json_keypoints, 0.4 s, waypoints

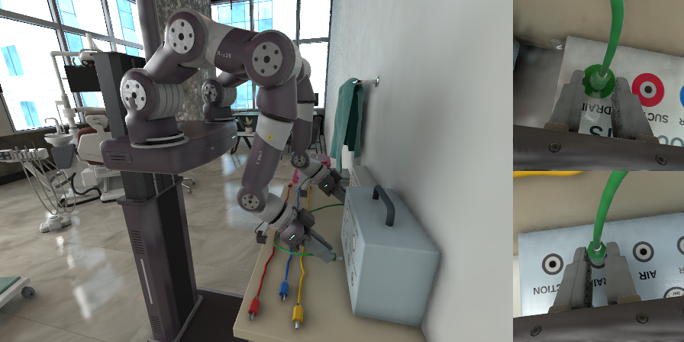R 463 -186 64, 75 10 -65, -13 99 0, 19. L 547 102 66, 76 -1 -65, 1 100 -1, 31. Base. Camera 427 -664 428, -25 91 -33, 97 25 -3
{"right": {"points": [372.6, -197.8, 142.0, 465.5, -205.5, 64.1, 460.6, -167.1, 64.0]}, "left": {"points": [455.3, 103.1, 143.7, 547.0, 127.4, 65.9, 546.6, 76.7, 66.2]}, "base": [0.0, 0.0, 0.000]}

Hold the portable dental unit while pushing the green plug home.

{"right": {"points": [374.4, -197.0, 143.1, 465.2, -195.9, 64.1, 462.7, -176.0, 64.0]}, "left": {"points": [436.1, 97.6, 179.9, 526.6, 120.5, 99.5, 527.9, 65.0, 104.4]}, "base": [0.1, 0.0, 0.000]}
